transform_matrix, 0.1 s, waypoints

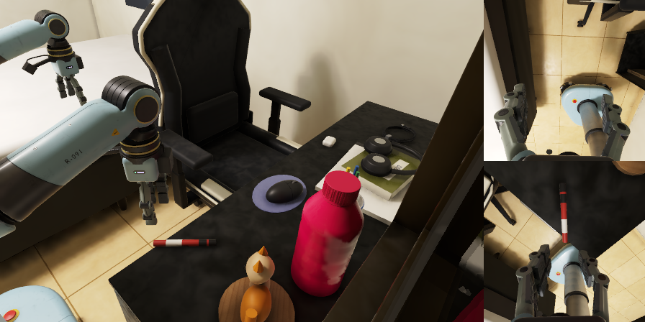R 406 -328 109, 1 0 -100, -71 -70 -1, 46. L 501 241 115, 0 0 -100, 0 -100 0, 104. Camera 205 -730 536, 61 54 -59, 68 -73 3
right matrix: 0.704 -0.710 0.008 0.406 -0.710 -0.704 0.002 -0.328 0.005 -0.007 -1.000 0.109; gripper: 0.046
left matrix: 1.000 -0.001 -0.001 0.501 -0.001 -1.000 0.000 0.241 -0.001 0.000 -1.000 0.115; gripper: 0.104

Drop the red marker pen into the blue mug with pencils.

right matrix: 0.712 -0.703 0.009 0.406 -0.703 -0.712 0.007 -0.328 0.002 -0.011 -1.000 0.070
left matrix: 1.000 -0.001 0.000 0.500 -0.001 -1.000 0.000 0.241 0.000 0.000 -1.000 0.076
